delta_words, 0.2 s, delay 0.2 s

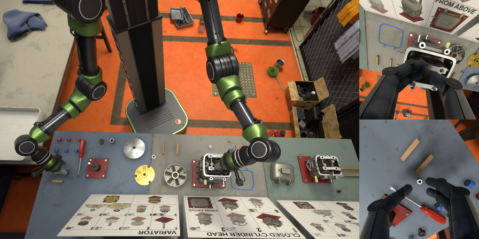R -520 1031 189, 0 100 0, -74 0 67, 25, tips 0 -22 145, 12 20 147, -12 20 147. L 218 827 157, 0 100 -1, -99 0 -13, 0, tips 0 4 141, 12 3 142, -12 1 142. Base. Camera 1080, 4 91 41, 100 -4 0

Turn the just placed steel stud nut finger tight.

R right 1 up 1 tipaway 0 open 1t500500501i500500500m500500500 L right 2 down 3 away 3 tipaway 0 open 30t500518505i500470506m500474505 B500500500
